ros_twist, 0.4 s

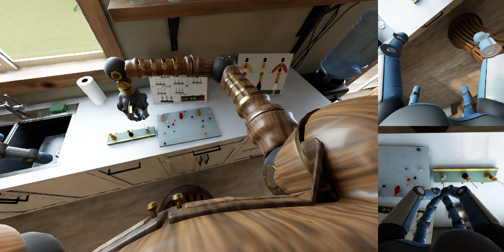R 588 103 187, 0 0 -100, 76 64 0, 10, tips 0 -14 178, 15 0 178, 0 15 178, -15 0 178. L 265 361 484, 0 0 -100, 15 -99 0, 195, tips 0 110 179, 110 0 179, 0 -110 179, -110 0 179. Base. Camera 102 -17 749, 52 -17 -84, -30 -95 0

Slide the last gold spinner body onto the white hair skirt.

right_twist: {linear: {x: 0.001, y: 0.019, z: -0.023}, angular: {x: 0.00, y: 0.00, z: 0.00}}
right_gripper: {position: 0.000}
right_thumb: {thumb_x: 0.000, thumb_y: 0.000, thumb_z: 0.000}
right_index: {index_x: 0.000, index_y: 0.000, index_z: 0.000}
right_middle: {middle_x: 0.000, middle_y: 0.000, middle_z: 0.000}
right_ring: {ring_x: 0.000, ring_y: 0.000, ring_z: 0.000}
left_twist: {linear: {x: -0.001, y: 0.000, z: 0.000}, angular: {x: 0.00, y: 0.00, z: 0.00}}
left_gripper: {position: 0.195}
left_thumb: {thumb_x: 0.000, thumb_y: 0.000, thumb_z: 0.000}
left_index: {index_x: 0.000, index_y: 0.000, index_z: 0.000}
left_middle: {middle_x: 0.000, middle_y: 0.000, middle_z: 0.000}
left_ring: {ring_x: 0.000, ring_y: 0.000, ring_z: 0.000}
cmd_vel: {linear: {x: 0.000, y: 0.000}, angular: {z: 0.000}}
